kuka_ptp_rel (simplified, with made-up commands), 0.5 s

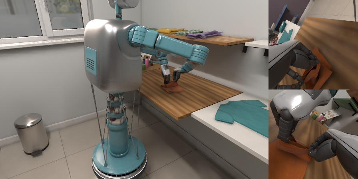R joints 74 50 -97 94 117 -29 -56, 469 -141 836, 2 21 -98, 30 93 21, 0, tips 17 42 122, 21 55 124, 5 52 123. L joints 70 3 -89 85 71 -59 -31, 380 -120 838, 16 10 -98, 31 94 15, 0, tips 12 -49 122, 22 -47 124, 4 -49 126. Torso joints 312. Base. Camera -500 -982 1328, 51 75 -41, 82 -57 -2

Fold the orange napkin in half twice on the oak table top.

R: PTP_REL {A1 -5.62, A2 3.25, A3 4.76, A4 -1.07, A5 6.09, A6 -1.56, A7 -10.18}
L: PTP_REL {A1 -0.37, A2 -5.50, A3 -1.40, A4 -5.06, A5 -1.76, A6 -0.95, A7 1.41}
